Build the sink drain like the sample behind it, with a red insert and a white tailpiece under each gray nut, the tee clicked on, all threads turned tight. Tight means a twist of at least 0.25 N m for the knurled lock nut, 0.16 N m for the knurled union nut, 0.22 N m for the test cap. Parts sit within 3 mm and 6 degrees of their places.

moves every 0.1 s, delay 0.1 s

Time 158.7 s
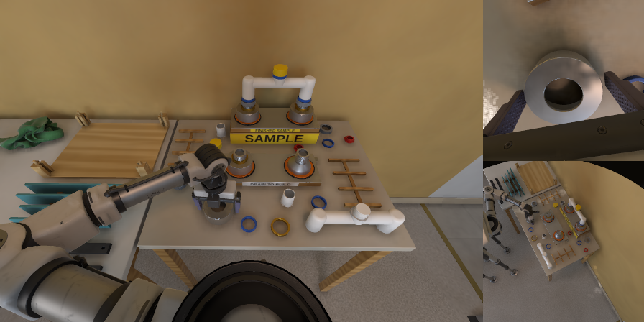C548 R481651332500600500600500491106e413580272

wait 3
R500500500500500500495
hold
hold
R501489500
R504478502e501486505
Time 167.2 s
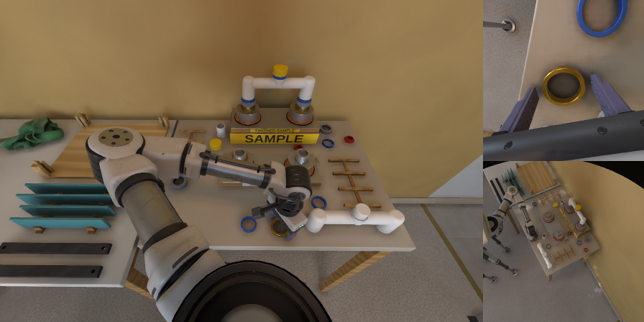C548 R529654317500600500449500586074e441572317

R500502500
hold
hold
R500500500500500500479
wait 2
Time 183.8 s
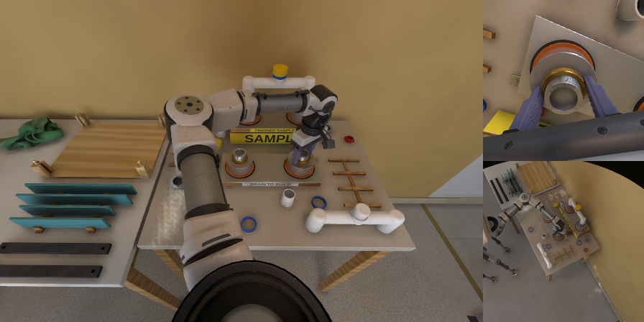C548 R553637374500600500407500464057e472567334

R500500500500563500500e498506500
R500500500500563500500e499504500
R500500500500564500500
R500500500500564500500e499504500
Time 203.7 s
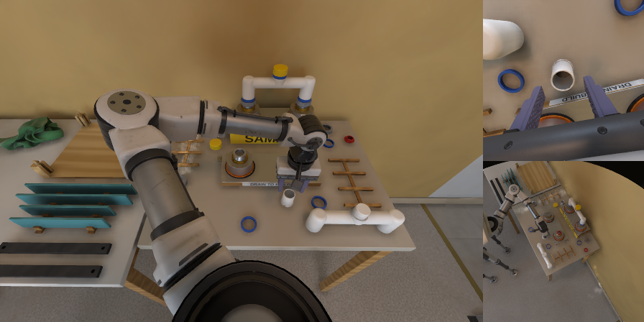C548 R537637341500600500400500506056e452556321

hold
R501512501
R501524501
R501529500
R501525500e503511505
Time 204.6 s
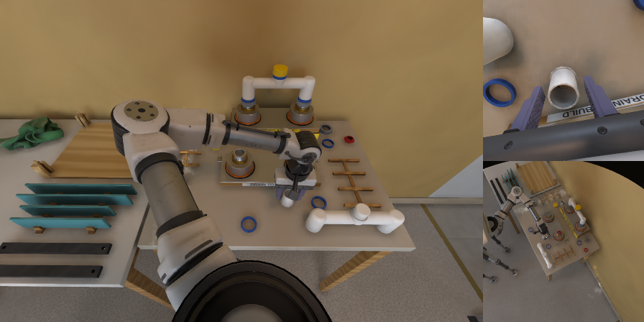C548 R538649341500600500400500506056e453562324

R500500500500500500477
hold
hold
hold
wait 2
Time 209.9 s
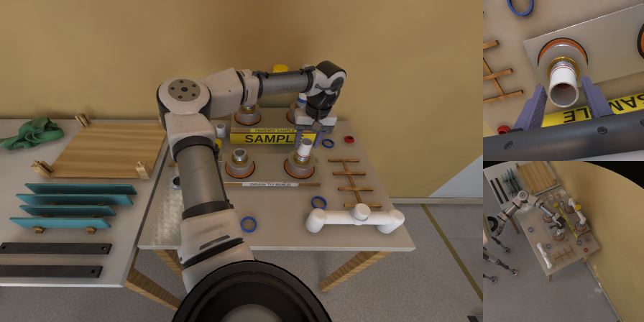C548 R553619374500600500400500506050e473556332

R508474517500473501500e519485501
R509486520500472500500e519493503
R507497517501479500500
R504501510500489500500
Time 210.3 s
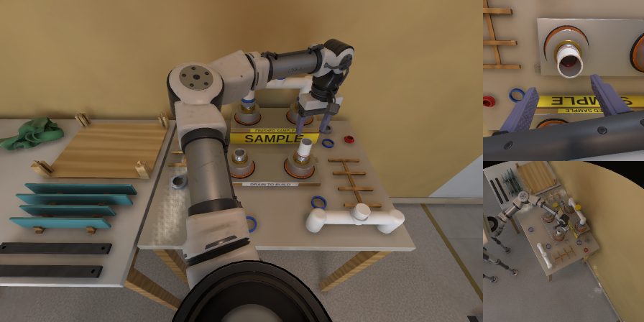C548 R556611381500600500404500471074e480550332

R501501504500496500500
hold
hold
B501499500
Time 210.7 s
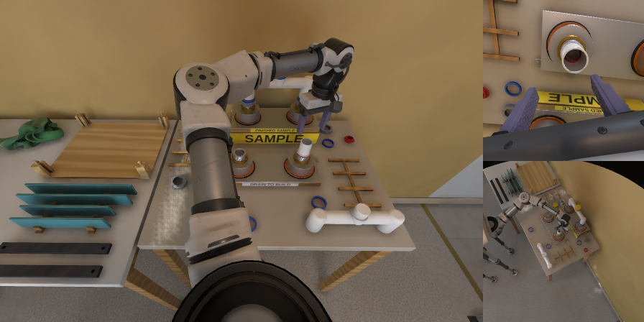C548 R556611382500600500405500468074e481550333

B506495500
B516487500
B528477500
B537469500
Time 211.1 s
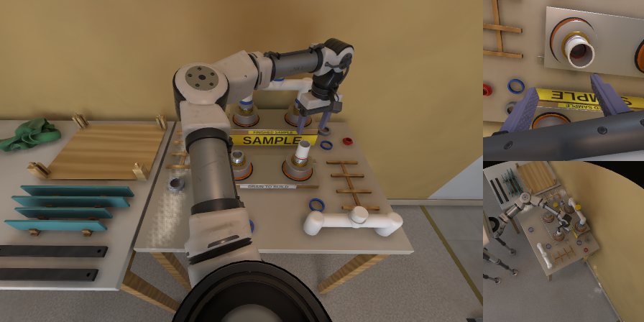C548 R557611383500600500405500468074e480551332

R502502501 B543464500
B545463500
B543465500
B538469499
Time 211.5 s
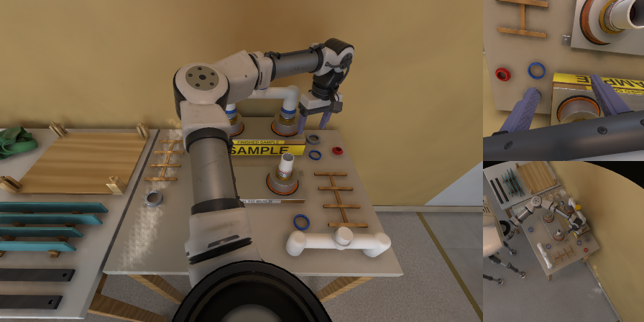C548 R557611382500600500405500468074e481550332

B529476499
B518485500
hold
hold
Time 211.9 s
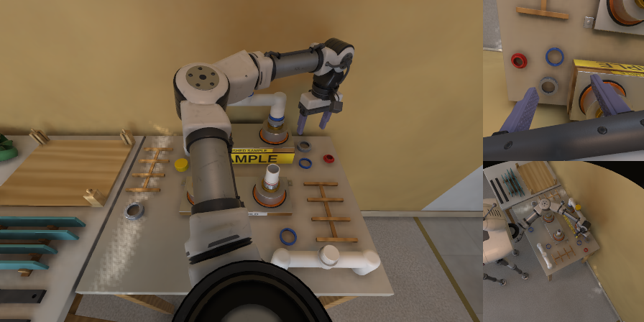C549 R556611382500600500405500468074e481550332

hold
hold
hold
hold
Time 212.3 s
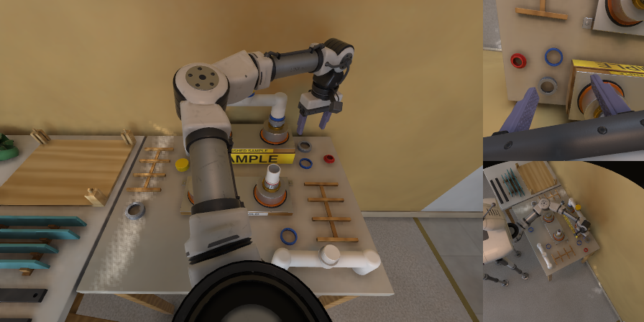C548 R557611382500600500405500468074e481550333

hold
R503509507500494500500
R507519516500485500500
R511529525500473500500
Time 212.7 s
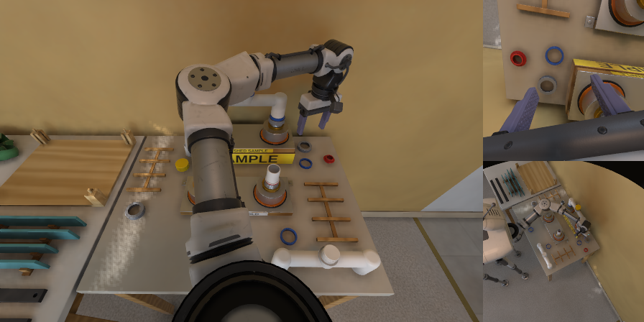C548 R557613384500600500407500462074e482551333

R513534531501462500500e528519509
R513539532501454500500e534521510
R513540532501451501500e536523507
R512541529500452501500e536527505
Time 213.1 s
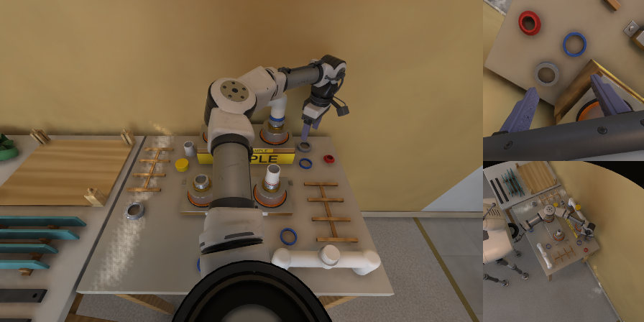C548 R562627396500600500441500420074e493559337

R511542525501457500500e533529504
R507536517501469500500e524524502
R504527509501481500500
R501514504501491500500
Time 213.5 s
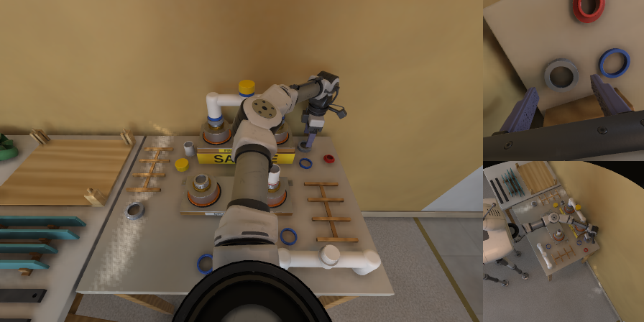C548 R566642405500600499489499401074e506570338

hold
hold
R500500500
R500502500
R499509499
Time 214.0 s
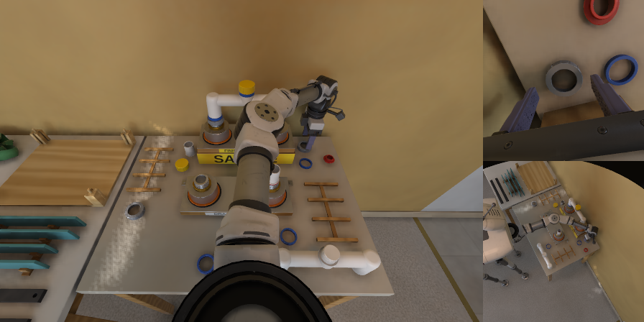C548 R566645406500600500494500400074e508572339

R499516499
R499519500
R500517500
R500512500
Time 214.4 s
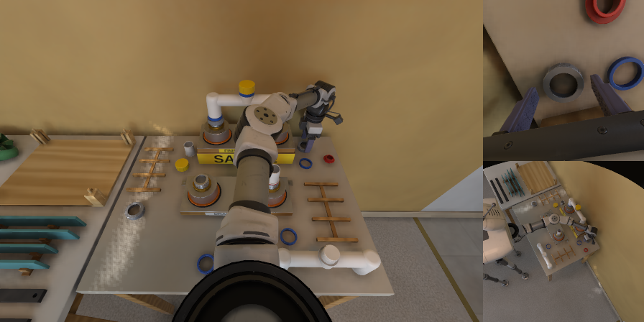C548 R566650406500600500494500400074e508575339

R500505500
R500501500
R500500500500500500480
hold
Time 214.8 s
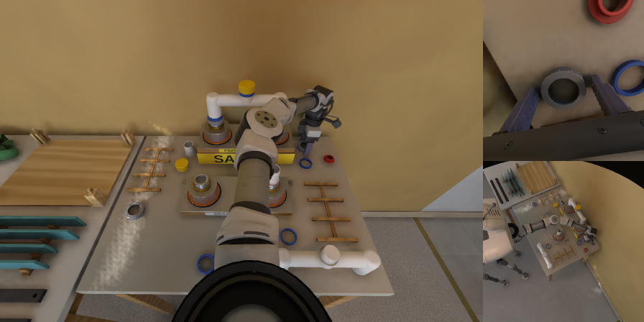C548 R566653406500600500494500400074e508577339

hold
hold
hold
hold
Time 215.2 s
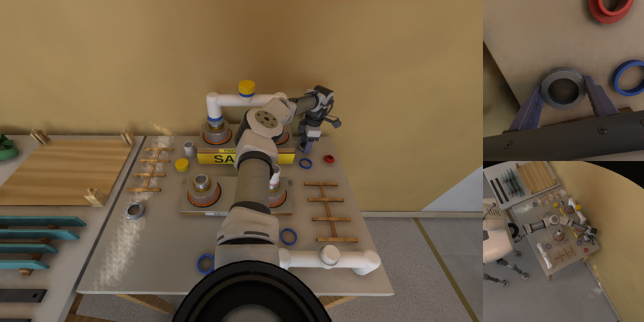C548 R566653406500600500494500400057e508577339

R500500500500500500496
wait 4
R499500499
hold
hold
hold
R500488500
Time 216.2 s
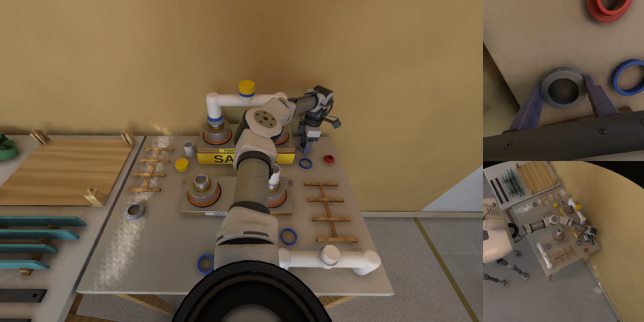C548 R566653406500600500494500400057e507577339

R500474498500501500500
R497460491500503500500e485471499
R493456482500504500500
R488458473500505500500
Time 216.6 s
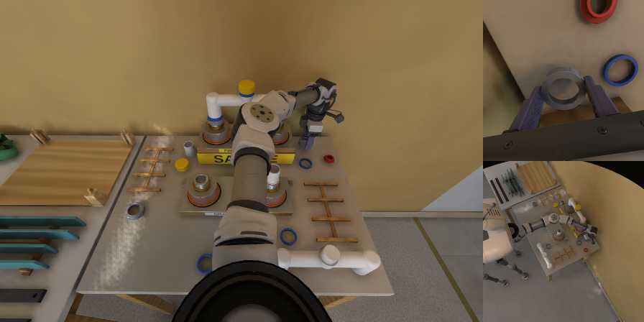C548 R565644404500600500492500400057e504571339

R486464464499506499500
R484470458499506500500e458468489
R482474455499507500500e459468486
R479477454500507500500
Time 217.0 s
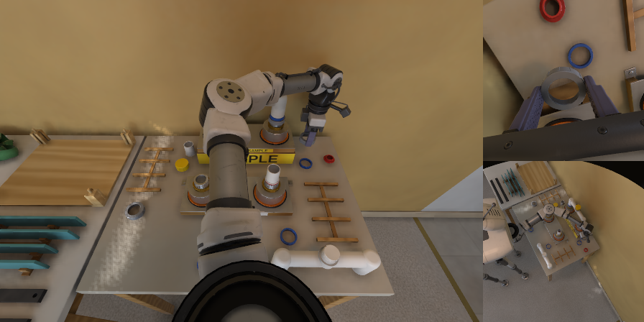C548 R560629391500600501485501401057e489557336

R476479455499507500500
R474479457499508500500e457490483
R471478459499508500500e456496482
R468479462499507500500e454504481
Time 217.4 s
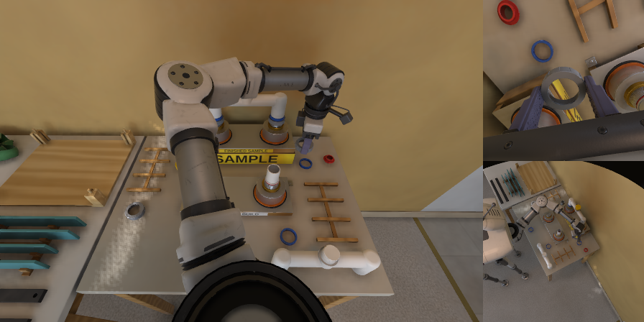C548 R549619370500600501473501404057e467548327

R465479464499506500500e456502478
R462480466499506500500
R461481467500506500500
R462487469500506500500e460506472
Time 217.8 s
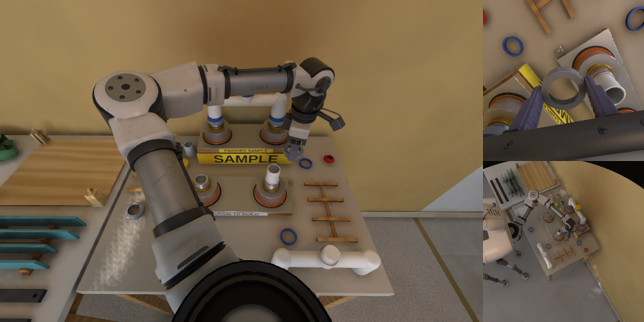C548 R537612357501600500465501406057e454548320

R466495472499504500500e464516476
R476506481499503500500e475517484
R487513490
R495512496
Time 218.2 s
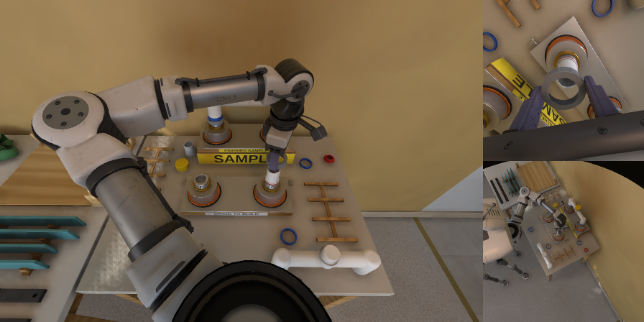C548 R523610346501600500459501409057e439552309

R499508499
R500503500
hold
hold
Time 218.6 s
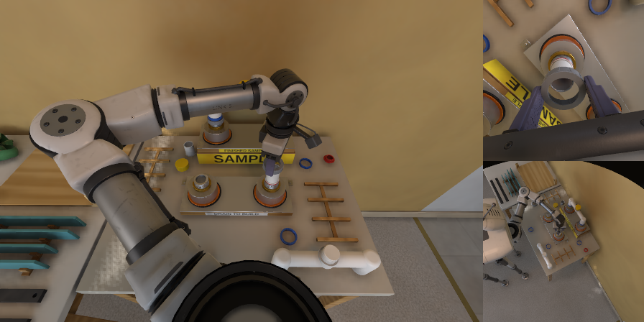C548 R522613345501600500459500409057e438553309

R502504500
R504509501
R504511500
R502510500
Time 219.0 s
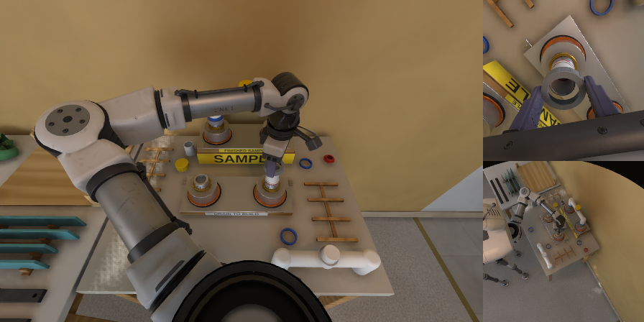C548 R523616345500600500459500409057e439555311

R500506500
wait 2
R500500500
hold
R500501500
R500502500
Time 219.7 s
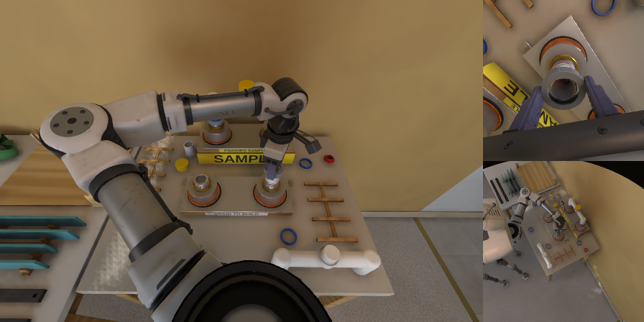C548 R523618345501600500459500409057e439556311

R500503500
R500503500
R500502500
R500502500
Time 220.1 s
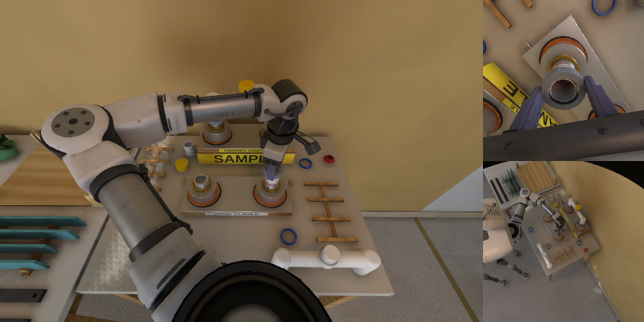C548 R523619345501600500459500409057e439556311

R500502500
R500502500
hold
hold
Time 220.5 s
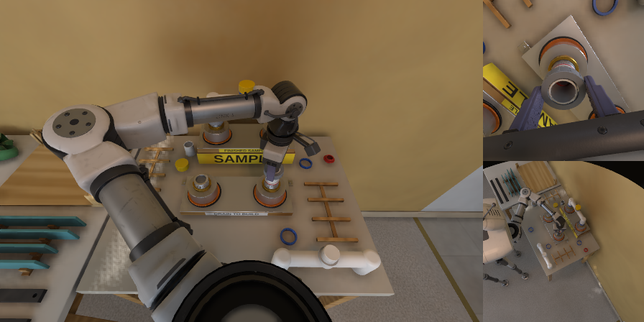C548 R523619345501600500459500409057e439557311

hold
R500506500
R500512500
R500515500
R500515499500500501500
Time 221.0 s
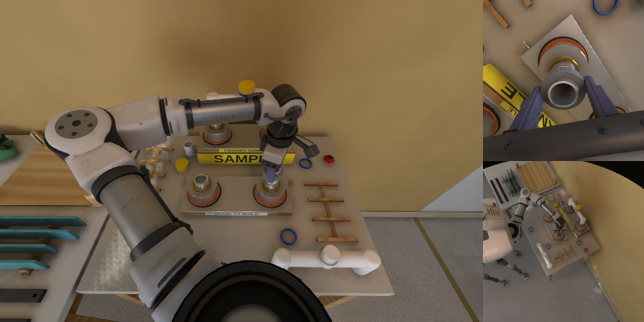C548 R523622345500600500459500409057e439558312

R500515499e502503503
R501514499e501502502
R501510500
R500506500500504499500
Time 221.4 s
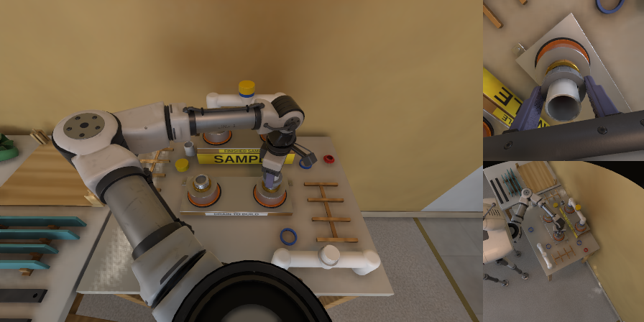C548 R523628345500600500459500409057e439560313

R500502499500524499500
R500502499500546500500e497510500
R500502499500558500500
R500502499499561500500e500507501
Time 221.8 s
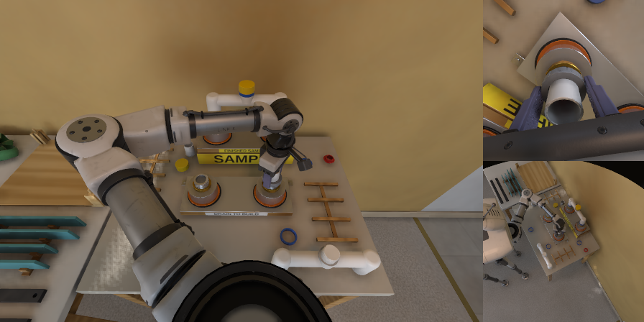C548 R523629345500600500433500426057e439562313

R500502500499562501500
R500501500500562501500
R500501500500561501500e501509502
R500501500500561501500
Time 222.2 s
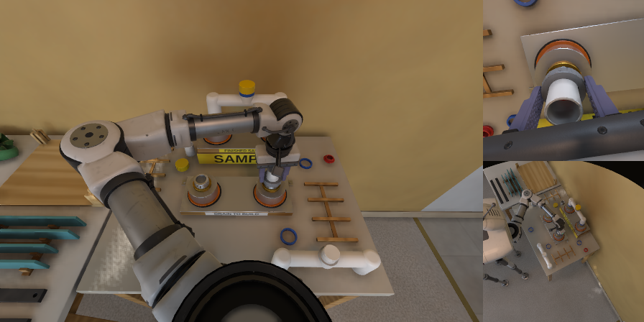C548 R523629345500600500400500502057e438566313

R501501500500561501500e501506502
R501501500500562501500
R501501500500562501500e501506502
R501501500500561501500
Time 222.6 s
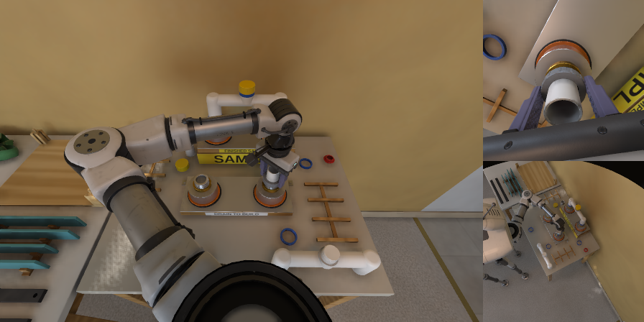C548 R523630345501600500436501577057e438569313

R501501499500561501500e500504501
R501501499500562500500
R501501499500562500500e501506501
R502501499500561500500
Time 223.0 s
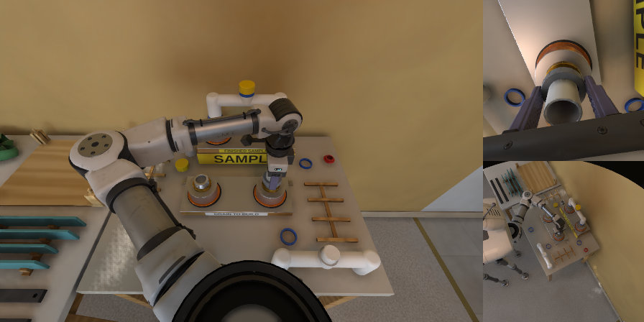C548 R523629345500600500516500599057e438572313

R501501499500561500500e500503500
R501501499500562500500
R501501498500562500500
R501501498500562500500e500504500
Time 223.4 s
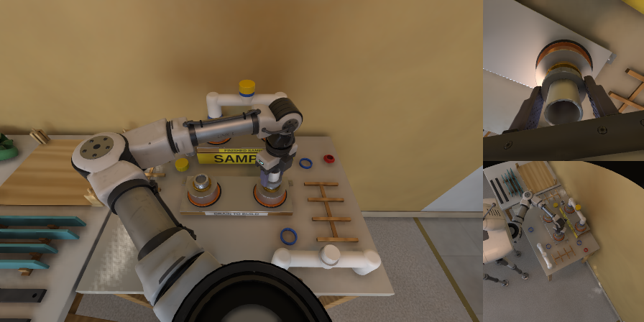C548 R523629346500600500590500543057e438574314

R501501498499561500500
R501501498499561501500
R500501498499561501500e501503501
R500501498499559501510
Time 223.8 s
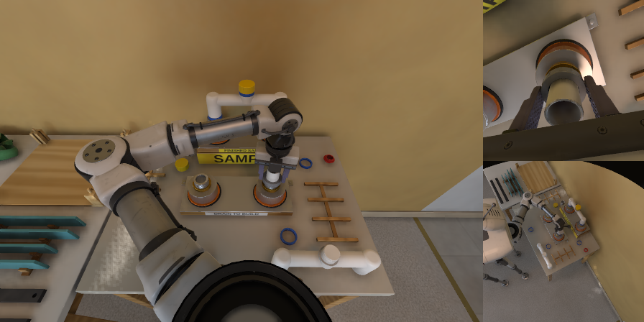C548 R523629346500600500595500470057e438575314

R500501498500547501509
R500501498500532501500
R500501499500516501500
hold
